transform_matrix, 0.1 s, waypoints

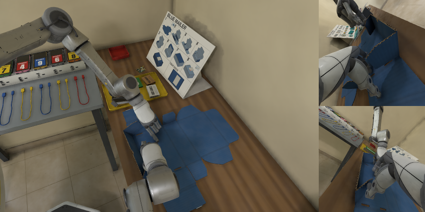R 527 -46 75, 10 32 -94, 27 90 34, 27, tips 15 20 122, 17 80 124, 7 47 80, -10 44 71. L 628 109 15, 32 -4 -95, 2 100 -3, 81, tips 9 11 133, 25 -113 135, 5 -60 135, -12 -60 131. Base. Camera 372 -407 795, 34 59 -74, 86 -50 -1
right matrix: -0.959 0.266 0.099 0.527 0.284 0.904 0.320 -0.046 -0.004 0.335 -0.942 0.075; gripper: 0.027; thumb: 0.015 0.020 0.122; index: 0.017 0.080 0.124; middle: 0.007 0.047 0.080; ring: -0.010 0.044 0.071
left matrix: -0.948 0.024 0.317 0.628 0.012 0.999 -0.038 0.109 -0.318 -0.032 -0.948 0.015; gripper: 0.081; thumb: 0.009 0.011 0.133; index: 0.025 -0.113 0.135; middle: 0.005 -0.060 0.135; ring: -0.012 -0.060 0.131
base: 0.000 0.000 0.000

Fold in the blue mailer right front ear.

right matrix: -0.978 0.195 0.072 0.513 0.208 0.922 0.327 -0.026 -0.002 0.335 -0.942 0.065; gripper: 0.022; thumb: 0.016 0.025 0.121
left matrix: -0.951 0.027 0.309 0.627 0.031 1.000 0.006 0.111 -0.309 0.015 -0.951 0.001; gripper: 0.079; thumb: 0.008 0.010 0.133; index: 0.030 -0.104 0.137; middle: 0.007 -0.068 0.140; ring: -0.012 -0.059 0.131
base: 0.000 0.001 0.001
